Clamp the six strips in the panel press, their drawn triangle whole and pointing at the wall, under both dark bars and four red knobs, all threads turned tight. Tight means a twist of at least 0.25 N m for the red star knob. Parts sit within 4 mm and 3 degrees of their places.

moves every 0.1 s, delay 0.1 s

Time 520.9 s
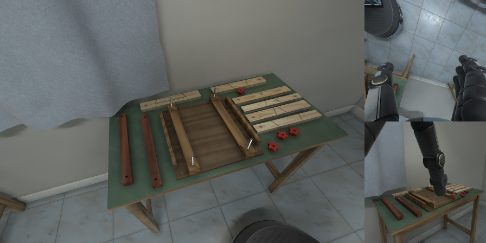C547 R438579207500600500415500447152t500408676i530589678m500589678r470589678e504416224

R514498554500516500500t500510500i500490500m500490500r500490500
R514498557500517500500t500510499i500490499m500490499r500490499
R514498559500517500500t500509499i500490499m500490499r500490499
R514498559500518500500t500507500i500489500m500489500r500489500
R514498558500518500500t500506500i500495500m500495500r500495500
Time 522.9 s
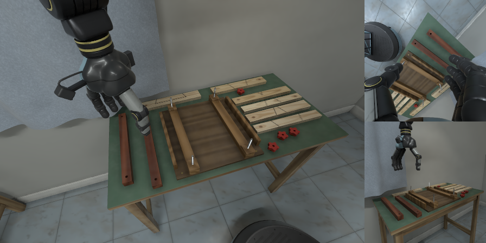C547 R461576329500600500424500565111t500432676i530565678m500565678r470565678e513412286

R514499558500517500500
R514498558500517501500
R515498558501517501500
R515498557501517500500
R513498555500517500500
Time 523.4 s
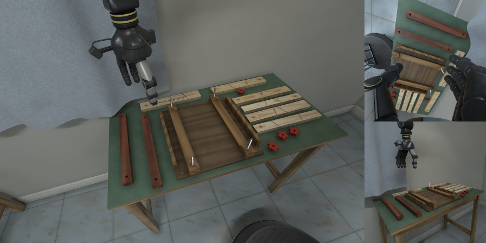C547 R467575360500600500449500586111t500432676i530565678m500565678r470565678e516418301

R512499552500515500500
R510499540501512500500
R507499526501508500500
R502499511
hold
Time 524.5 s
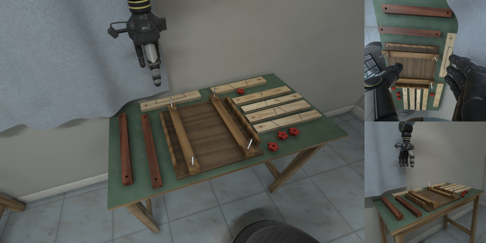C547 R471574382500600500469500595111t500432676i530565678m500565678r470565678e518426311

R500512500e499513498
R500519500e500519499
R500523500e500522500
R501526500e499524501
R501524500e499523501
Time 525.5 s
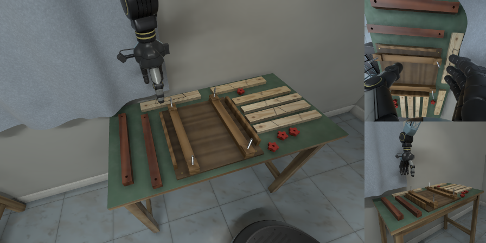C547 R471594381500600500469500595111t500432676i530565678m500565678r470565678e518446311

R500518500e501519500
R501520500e500520500
R500520500e500520500
R500520500e500520500
R500519500e500520500
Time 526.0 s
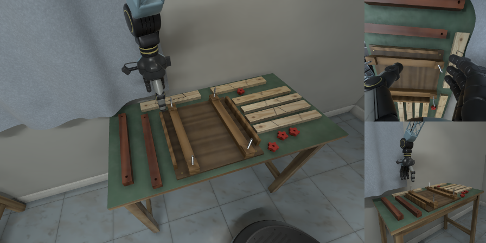C547 R471605381500600500469500595111t500432676i530565678m500565678r470565678e518456311

R501520500e500520499
R500517500e501518499
R500511500e501514498
R500504500
hold
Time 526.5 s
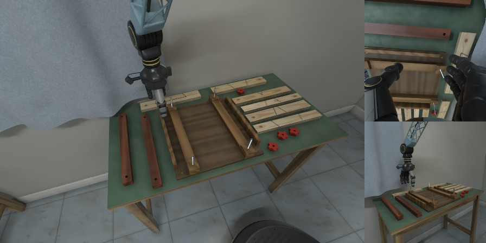C547 R471614382500600500469500595111t500432676i530565678m500565678r470565678e518466311

hold
hold
hold
hold
hold
Re501501499
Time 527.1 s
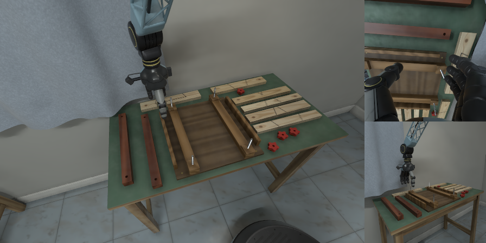C547 R471614381500600500469500595111t500432676i530565678m500565678r470565678e518466311

Re502502498
Re502503497
R500499500e502503497
Re503504496
Re504506495
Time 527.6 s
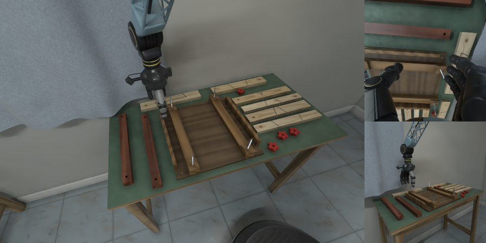C547 R471614381500600500469500595111t500432676i530565678m500565678r470565678e519468310

R500499500e504507495
Re504507495
Re504507495
Re504508495
Re504509495
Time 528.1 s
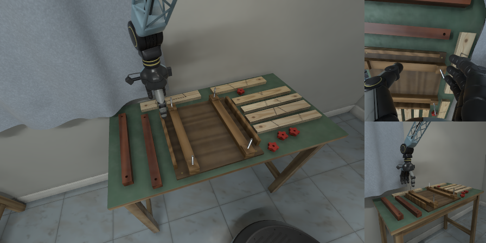C547 R471614381500600500469500595111t500432676i530565678m500565678r470565678e521471308

Re504509494
Re504510494
Re505510494
Re505510495
R501500500e505510495
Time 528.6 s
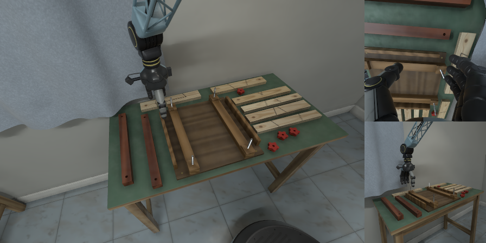C547 R470614381500600500469500595111t500432676i530565678m500565678r470565678e524476305

Re505510495
Re504511495
Re504511495
Re504511495
Re503509496
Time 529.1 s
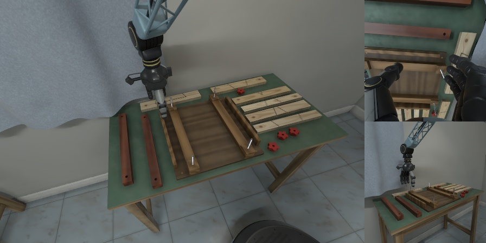C547 R471614382500600500469500595111t500432676i530565678m500565678r470565678e526481302

R500501500
Re501504499
hold
hold
hold
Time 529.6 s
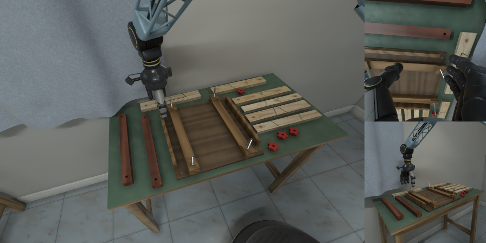C547 R471614382500600500469500595111t500432676i530565678m500565678r470565678e527484301

hold
R501501501
R503500507
R506501515501501501500t500503500i500498500m500498500r500498500
R510502527t500507500i500495500m500495500r500495500
R514504537501500501500t500510500i500492500m500492500r500492500
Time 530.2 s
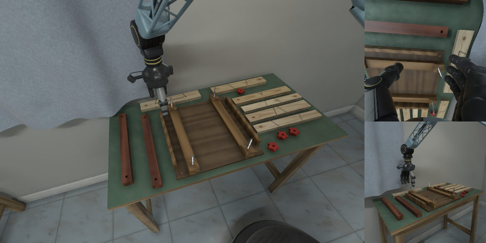C547 R472614386500600501470499595109t500433676i530565678m500565678r470565678e528485303

R516506543502500500500t500511500i500490500m500490500r500490500
R517506545502501501500i500489500m500489500r500489500
R517506544502501501500t500506500i500490500m500490500r500490500
R517508544502501501500t500505500i500495500m500495500r500495500
R515515540502500501500t500506500i500496500m500496500r500496500
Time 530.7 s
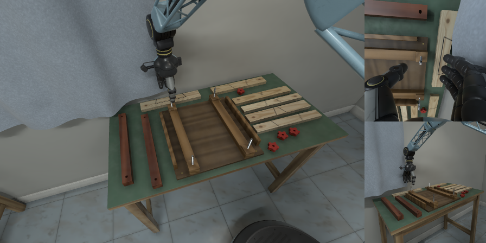C547 R479617409499600503470497595083t500444676i530551678m500551678r470551678e531494316

R513523535502500501500t500498500
R510532526t500508499i500491499m500491499r500491499
R507537518502501501500t500502500i500499500m500499500r500499500
R503530510t500506500i500498500m500498500r500498500
R502519505t500500501i500504500m500504500r500504500
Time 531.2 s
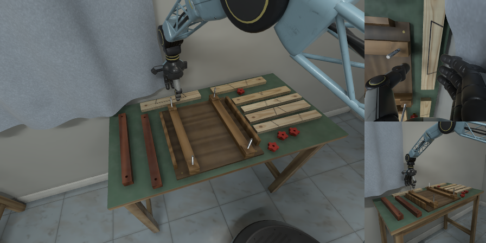C547 R484632424498600505471495596072t500450676i530545678m500545678r470545678e533508328

R501508501t500499500
Rt500499500i500502500m500502500r500502500
hold
hold
hold
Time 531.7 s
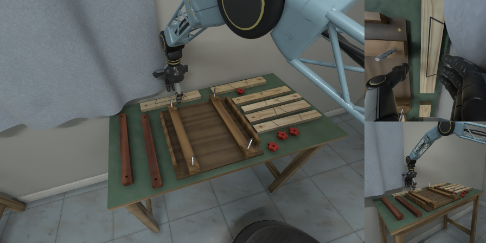C547 R484635424497600506471494596075t500450676i530548678m500548678r470548678e532511330

hold
hold
hold
hold
hold
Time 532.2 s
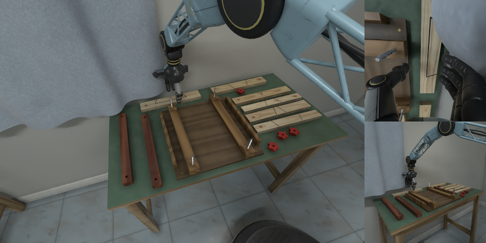C547 R484635424497600506471494596075t500450676i530548678m500548678r470548678e532511330

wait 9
R499504504
R499509507
R499516507500500499500
R499521505
R499521503e495517502
R500519502
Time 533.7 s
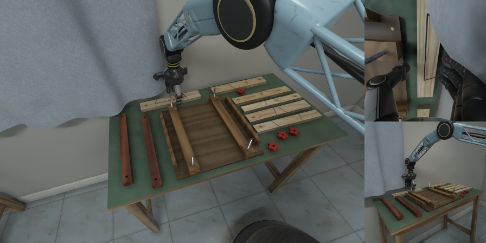C547 R483641427498600506471494596075t500450676i530548678m500548678r470548678e532517332

R500511500
R500506500
R500503500
R500503500
hold
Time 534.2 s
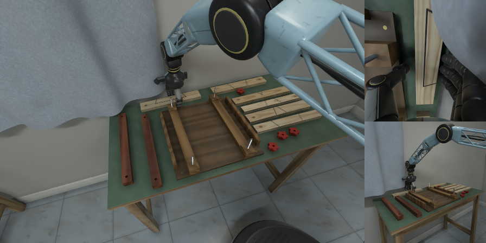C547 R483646428498600505471494596075t500450676i530548678m500548678r470548678e530522333

Rt500502500i500498500m500498500r500498500
Rt500505500i500495500m500495500r500495500
Rt500509500i500492500m500492500r500492500
Rt500512500i500489500m500489500r500489500
Rt500503500i500500501m500500501r500500501
Rt500507499i500497500m500497500r500497500
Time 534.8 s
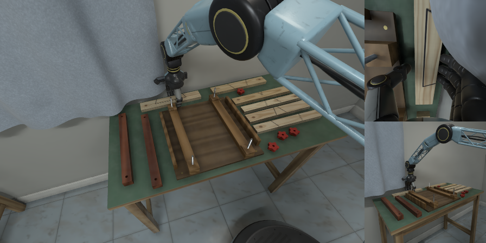C547 R483646427499600505471495596064t500454676i530541678m500541678r470541678e531522333

Rt500516497i500492499m500492499r500492499
Rt500525494i500486497m500486497r500486497
Rt500525494i500486497m500486497r500486497
Rt500521495r500488498
Rt500520495i500488498m500489498r500489498
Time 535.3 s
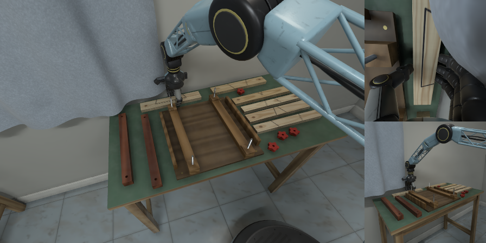C547 R483646427499600505471495596053t500461675i530537678m500536678r470536678e530522333

Ri500489498r500490498
Rt500519496
Rt500518496m500490498
Ri500490498r500491498
hold
R501498499
R501494496t500517496
R502486492
R502479489
R503475488
R504474488
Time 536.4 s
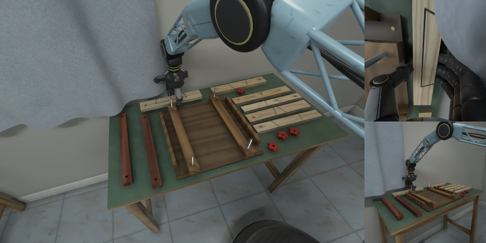C547 R484642425498600506471494596053t500460675i530537678m500536678r470536678e531515330

R504474487
R503475486
R502472487
R502465490
R502454495
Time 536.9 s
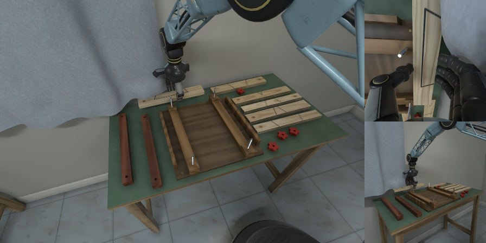C547 R486629418498600506471493596053t500460675i530537678m500536678r470536678e532502324

R502447497
R505448493
R511456484
R520471469
R527485456e513459467
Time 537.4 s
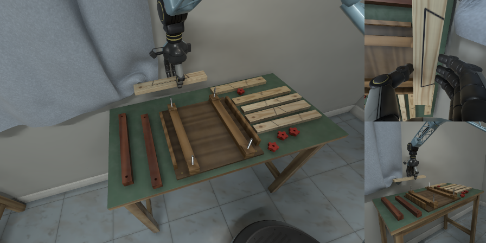C547 R489604413498600506471493596053t500460675i530537678m500536678r470536678e538486316

R532495448e514459464
R533498445
R535499445
R534499444
R534499444
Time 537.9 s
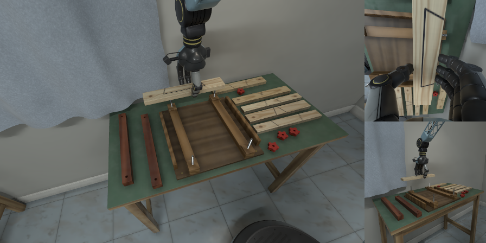C547 R506601388498600507471493596053t500460675i530537678m500536678r470536678e548464298

R534499444
R534499444
R533500445
R530505450
R526512458
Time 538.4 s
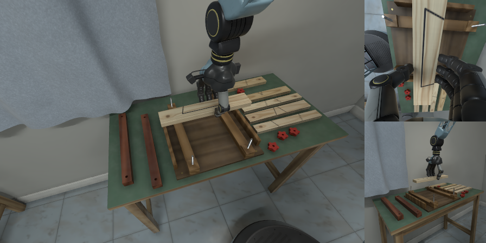C547 R526600360498600507471493596053t500460675i530537678m500536678r470536678e562449281

R517525473
R509537486
R503546495
R501547499e477522530
R501542499e481522529
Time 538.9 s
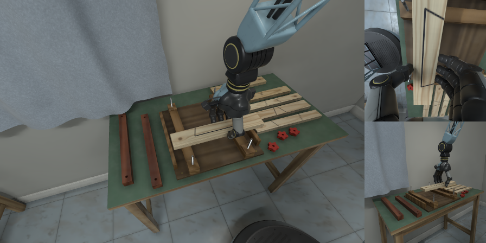C547 R534615347499600506471494596053t500460675i530537678m500536678r470536678e562450284

R500535500e487519526
R500524500e493513519
R500513500e498507512
R500505500e501503505
Re502500502
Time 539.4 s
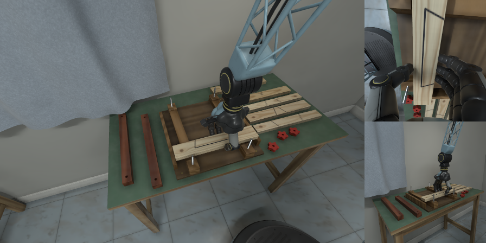C547 R534632347499600506471494596053t500460675i530537678m500536678r470536678e554459295

hold
hold
hold
R501501500500499501500
R502503500
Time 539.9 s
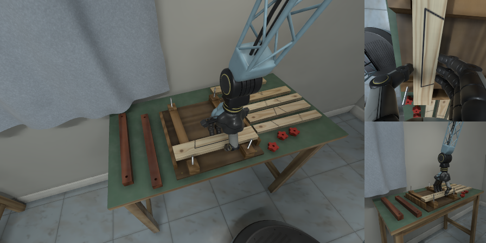C547 R534632347498600506471494596053t500460675i530537678m500536678r470536678e554459295

R502506501
R500508501500499501500
R500508501
R501506500500500500500t500513498i500493499m500493499r500493499
Rt500504500i500498500m500498500r500498500
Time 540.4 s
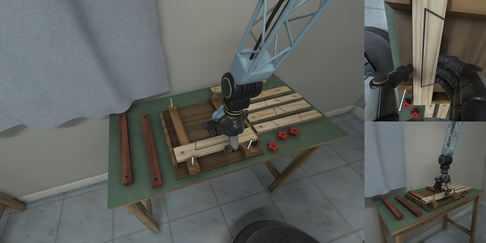C547 R535636348497600506470494595053t500460675i530537678m500536678r470536678e555461299

Rt500499500i500501500m500501500r500501500
hold
Rt500499500i500501500m500501500
Rt500499500r500501500
Rt500498500i500502500m500502500r500502500
Rt500498500r500502500
hold
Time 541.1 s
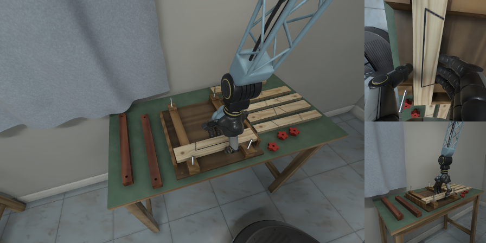C547 R535636347498600506470494595059t500458675i530540678m500540678r470539678e554461300

Ri500501500m500502500r500502500
Ri500501500
hold
Rr500501500
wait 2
R500495500
R502488501
R509477503
R517469506t500501500i500498500m500498500r500499500
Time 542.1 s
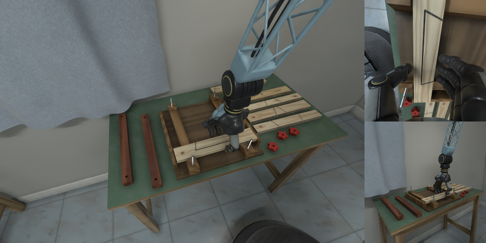C547 R535633348497600506470494595061t500457675i530541678m500541678r470541678e555460298

R529464510t500504500i500495500m500495500r500495500
R539465514
R548474517499501499500t500504500i500496500m500496500r500495500
R554484520t500502500i500499500m500499500r500499500
R558494521t500508499i500496499m500496499r500496499
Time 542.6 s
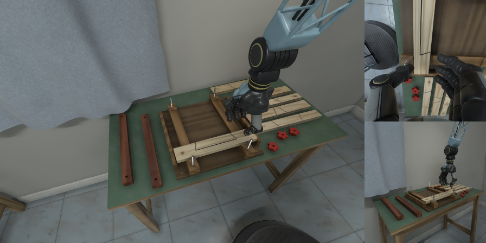C547 R554617355498600506471494595053t500460675i530536678m500537678r470536678e570450292

R560498521499501499500t500502500i500499500m500499500r500499500e524501516
R561500521t500504500i500497500m500497500r500498500e523503518
R559501521t500499501i500501501m500501501r500501501e524504519
R558504520i500501500e524506520
R555507520499501499500i500501500m500501500
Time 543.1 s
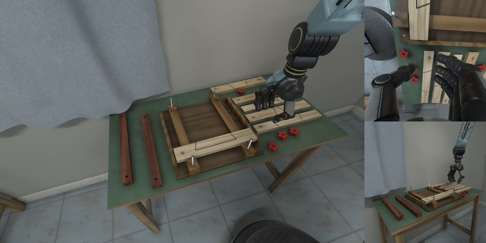C547 R585616368498600504471495596048t500464676i530535678m500535678r470535678e584450300

R550514518t500499500
R545521516
R542525514
R540525514
R536524512500501500500
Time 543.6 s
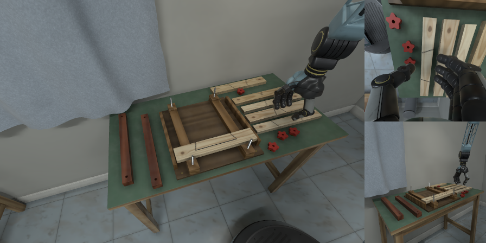C547 R609626378499600503472497596049t500463676i530535678m500535678r470536678e595457315

R530523511
R519518507
R510511504
R504504501
hold
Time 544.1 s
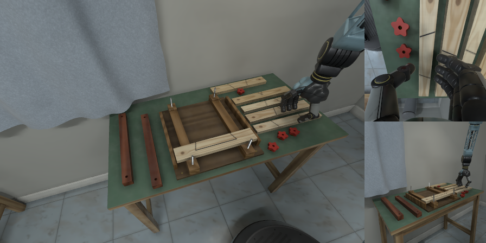C547 R620635383499600503473497596049t500463676i530535678m500535678r470536678e604465326

hold
R499505500
R499510500
R499515501
R499517501
